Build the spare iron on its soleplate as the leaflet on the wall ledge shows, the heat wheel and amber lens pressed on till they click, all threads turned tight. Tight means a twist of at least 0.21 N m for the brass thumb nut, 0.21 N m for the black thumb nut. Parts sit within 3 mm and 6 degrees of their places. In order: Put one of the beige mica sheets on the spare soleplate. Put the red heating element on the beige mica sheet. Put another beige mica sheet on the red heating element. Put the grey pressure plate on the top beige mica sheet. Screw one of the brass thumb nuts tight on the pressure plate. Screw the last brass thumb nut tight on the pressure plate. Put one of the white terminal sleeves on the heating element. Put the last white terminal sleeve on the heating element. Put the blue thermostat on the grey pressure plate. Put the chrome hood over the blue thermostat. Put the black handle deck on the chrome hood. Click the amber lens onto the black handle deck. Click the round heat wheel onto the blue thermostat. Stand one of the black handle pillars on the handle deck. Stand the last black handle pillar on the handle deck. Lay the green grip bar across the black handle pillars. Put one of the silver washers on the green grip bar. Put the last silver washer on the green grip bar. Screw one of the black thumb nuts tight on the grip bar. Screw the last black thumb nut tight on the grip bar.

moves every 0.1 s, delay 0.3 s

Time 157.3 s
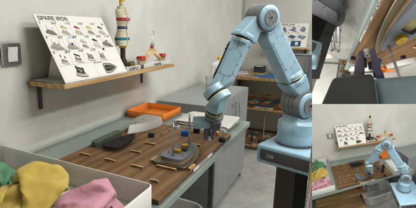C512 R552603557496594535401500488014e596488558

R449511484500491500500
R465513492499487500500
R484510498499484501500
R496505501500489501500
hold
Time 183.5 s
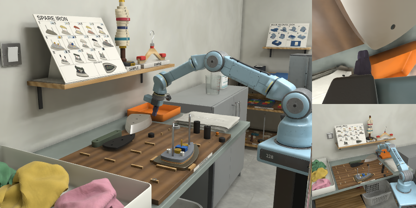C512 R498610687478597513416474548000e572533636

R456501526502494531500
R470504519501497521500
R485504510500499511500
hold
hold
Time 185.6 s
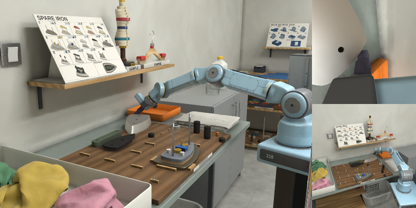C512 R472612695428568512439429535000e576553650

R499497502
R500493505
R500493504
hold
R500500501
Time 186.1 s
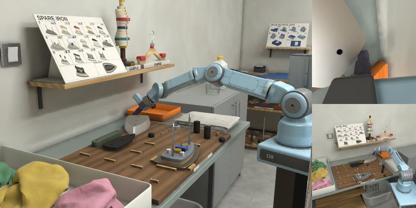C512 R470612692428568511438429535000e575552648

hold
hold
hold
hold
R500490500
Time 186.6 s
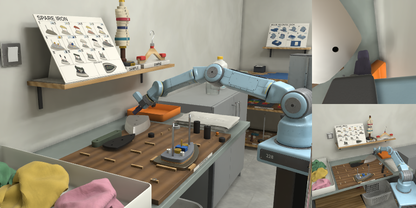C512 R470610693428568511439429535000e575552648

R499482495501500499500
R496485467502501495500
R494496439503503490500
R493499433504503488500
R495501441504504488500
R496503445505505484500
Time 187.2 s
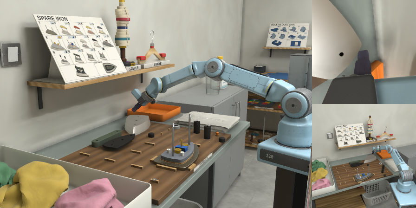C512 R469605683432572513435432535000e574545644

R496503446506507480500
R496502452505508480500
R497503459504508481500
R499504464504508481500
R499505471503507485500
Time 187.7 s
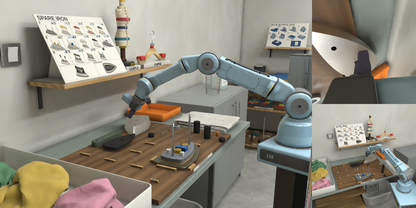C512 R466605652457586526422450537000e560533613

R499505479502506489500
R500506483501505490500
R500505487501503493500
R500503493
R501500499500501499500
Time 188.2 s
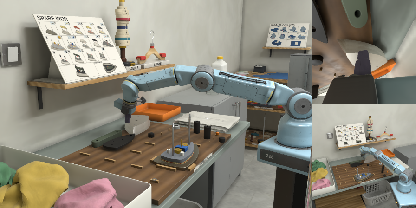C512 R465607636486593534416470546000e550549597

hold
hold
hold
hold
R500501500
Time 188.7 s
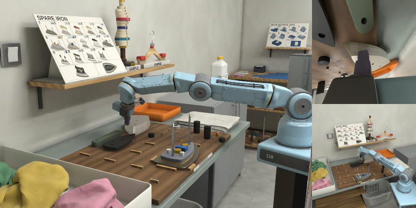C512 R465608634491593535416474548000e549558597

R500508500
R500515499
R502514500
R504506502
R511501503
R517501503
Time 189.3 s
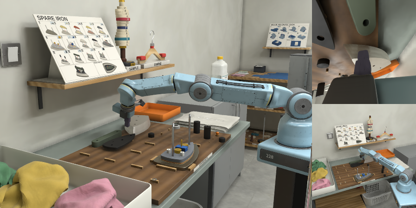C512 R465612634491593535416474548000e548559597

R520499502
R520501503
R520502505
R520503506
R520503508
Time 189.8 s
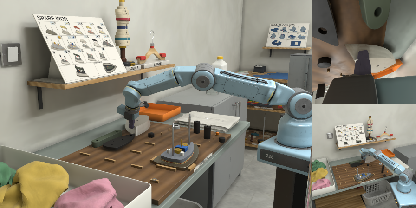C512 R471613634491593535416474548000e551545593

R519503509
R519503510
R519503511
R519503512
R518503512
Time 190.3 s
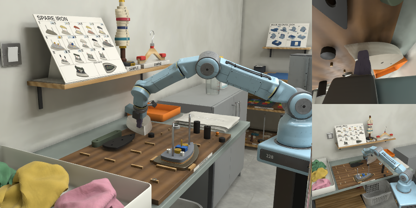C512 R480613636490593535416474548000e555533592

R518503513
R518503514
R517504515
R516504515
R515503515
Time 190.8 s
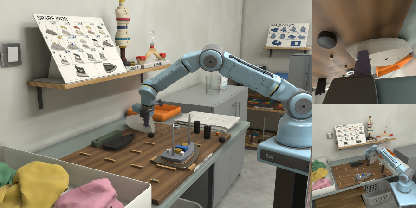C512 R489612640490593535416474548000e559526593

R513502515
R513501514
R512501514
R511501514
R510502514
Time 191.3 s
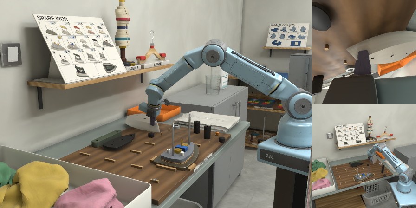C512 R496613646491593535416474548000e561521596

R507502510
R504501506
R501498500
R500495495
R499495495
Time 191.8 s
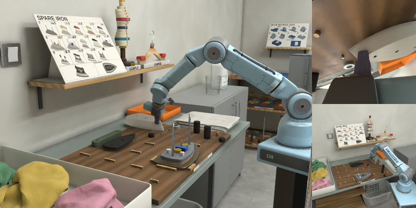C512 R501613651491593535416474548000e564519599

hold
hold
hold
hold
hold
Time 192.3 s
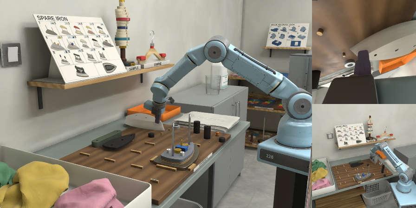C512 R502611650491593535416474548000e564518598

hold
R500490499e502496496
R498482504500499502500e505492499
R488485528498495509500e507497523
R479495556497492516500e508507549
R476499567496490520500e510514560
R478499558496490521500e516516562
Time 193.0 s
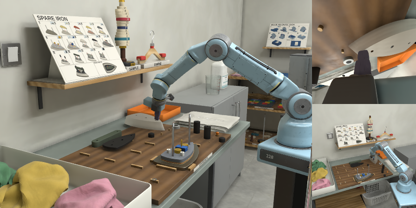C512 R500606651488593534416472546000e565516597

R480500551496492521500
R481501552495493521500
R480501553494493521500
R481503551494494520500
R485505544494495517500
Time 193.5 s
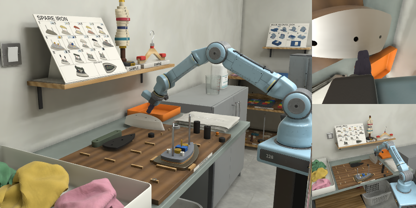C512 R489606683451584523424446536000e572523627

R491504529496497512500
R497502514
hold
hold
hold
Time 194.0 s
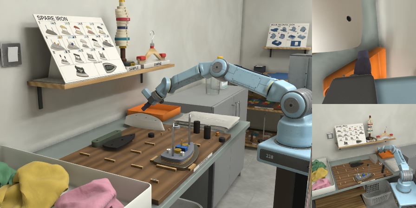C512 R482607704429569511438430535000e582547654

hold
hold
R501509500
R502517500
R501515499
R497506496
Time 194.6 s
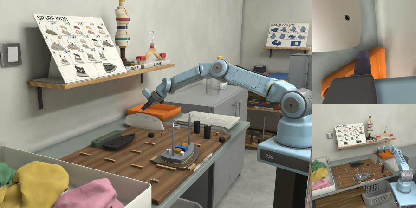C512 R482607704428568511439429535000e583548655

R491501491
R486501488
R485500488
R485501487
R485501485
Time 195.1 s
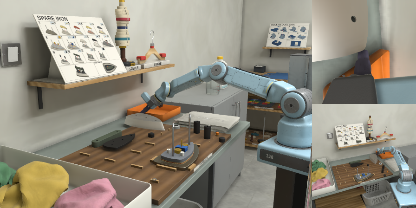C512 R480612702428568511439429535000e582551655

R485501485
R486501485
R487501484
R488501483
R489501483
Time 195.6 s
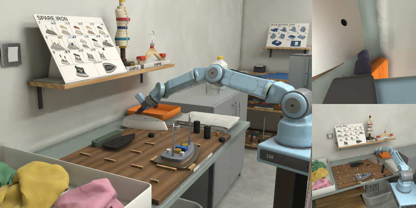C512 R472612696428568512439429535000e576553649

R489501483
R490501483
R491501482
R492500482
R492500481
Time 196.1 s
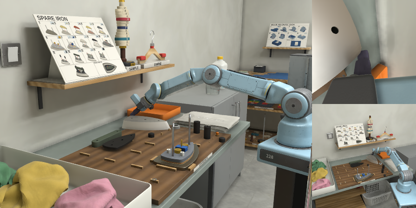C512 R466612688428568511439429535000e571553645

R493500482
R494501482
R495501481
R495501481
R496501482
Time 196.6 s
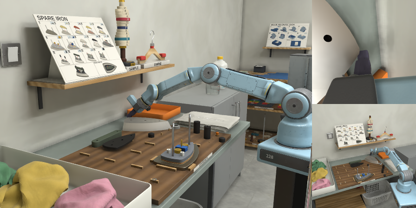C512 R462612680428568511439429535000e568551640

R497501481
R498501480
R498502480
R499503481499500499500
R499504486
